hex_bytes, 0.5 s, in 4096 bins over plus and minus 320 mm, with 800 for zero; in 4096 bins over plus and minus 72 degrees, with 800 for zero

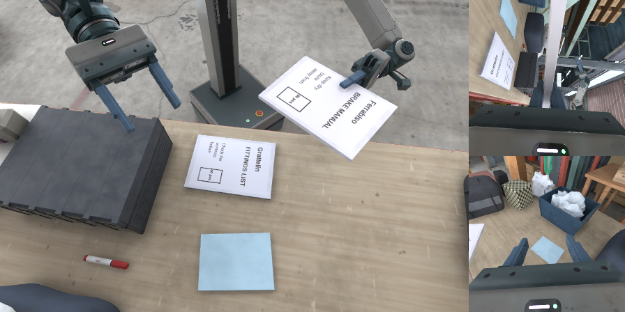R -142 282 227, 52 50 -69, -75 -13 -65, 70. L 277 497 465, -84 1 -55, -1 -100 0, 12. Camera 1433, -4 89 46, 100 5 0

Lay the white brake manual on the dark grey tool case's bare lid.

7D67B18BE7D5AE15655D17088B28F17FD678806FFE
